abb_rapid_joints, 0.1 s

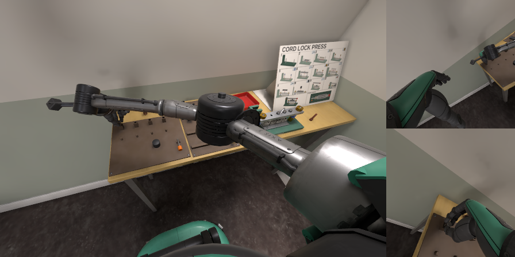R joints 80 -8 -83 58 32 -80 80, 596 127 48, 1 0 -100, 98 -20 1, 5, tips 15 36 124, 25 55 126, 6 57 125, -10 41 63, -21 39 57. L joints 94 101 -41 129 101 -91 32, 351 349 370, 0 0 -100, -100 0 0, 96, tips 15 12 123, 21 -106 124, 4 -106 125, -13 -107 122, -28 -104 102. Torso joints 221. Base. Head -18 42. Camera 144 -26 480, 60 -23 -77, -31 -95 5
T_ROB_R: MoveAbsJ [79.9,-7.8,-82.8,58.0,32.3,-80.2,80.4], vmax, fine, tool0;
T_ROB_R: g_MoveTo 5.1;
T_ROB_R: Set_thumb [14.9,35.7,124.1];
T_ROB_R: Set_index [24.5,55.0,125.8];
T_ROB_R: Set_middle [6.1,56.6,125.2];
T_ROB_R: Set_ring [-9.6,40.6,63.0];
T_ROB_R: Set_little [-20.7,39.4,56.6];
T_ROB_L: MoveAbsJ [93.8,100.7,-40.7,129.0,100.7,-91.5,31.7], vmax, fine, tool0;
T_ROB_L: g_MoveTo 96.0;
T_ROB_L: Set_thumb [15.1,12.0,123.1];
T_ROB_L: Set_index [21.1,-105.7,124.2];
T_ROB_L: Set_middle [4.0,-106.2,125.3];
T_ROB_L: Set_ring [-12.5,-106.9,121.5];
T_ROB_L: Set_little [-28.1,-104.4,102.2];
Set_torso [220.9];
Set_base [0.0,0.0,0.0];
Set_head [-18.0,42.1];

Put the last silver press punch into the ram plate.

T_ROB_R: MoveAbsJ [84.7,-5.3,-84.5,62.5,37.5,-82.6,81.6], vmax, fine, tool0;
T_ROB_R: g_MoveTo 0.0;
T_ROB_R: Set_thumb [15.9,43.6,122.2];
T_ROB_R: Set_index [22.5,49.0,123.9];
T_ROB_R: Set_middle [5.9,53.0,123.4];
T_ROB_R: Set_ring [-9.7,40.6,60.6];
T_ROB_R: Set_little [-19.9,39.1,54.3];
T_ROB_L: MoveAbsJ [93.8,100.6,-40.6,129.0,100.7,-91.6,31.7], vmax, fine, tool0;
Set_base [-0.1,0.0,0.0];
